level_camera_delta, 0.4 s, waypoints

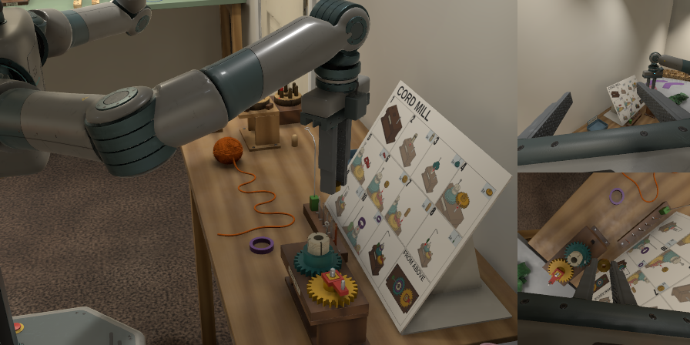R 109 525 981, 0 100 0, 60 0 80, 25. L -143 258 1592, 81 7 -58, -57 -12 -81, 128. Base. Camera 727, -1 46 89, 100 2 0

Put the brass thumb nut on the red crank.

R488533371500451499491 L500500500500500500500 B500500500
